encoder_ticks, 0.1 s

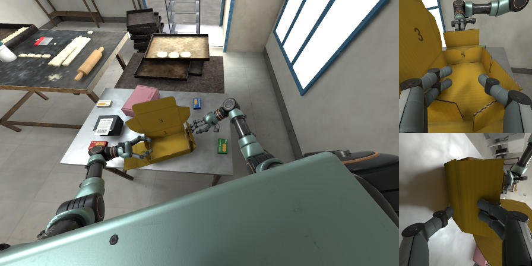R joints 15 8 78 62 -94 -88, 500 -106 95, -1 81 -59, 0 59 81, 39, tips 0 -28 146, 12 27 146, -12 29 147. L joints 21 16 45 93 -97 -32, 485 158 79, 0 -99 -16, -99 2 -14, 43, tips 0 30 145, 12 -30 146, -12 -30 147. Torso joints 791. Base. Camera 117 -19 736, 49 -14 -86, -28 -96 0
2223,2139,2940,2752,981,1047,39,0,-28,146,12,27,146,-12,29,147,2289,2225,2563,3101,943,1682,43,0,30,145,12,-30,146,-12,-30,147,791,0,0,2048

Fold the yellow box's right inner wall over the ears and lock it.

2221,2139,2943,2752,980,1049,38,0,-28,146,12,27,147,-12,28,147,2290,2225,2553,3102,943,1673,44,0,31,146,12,-29,146,-12,-30,147,790,0,0,2048
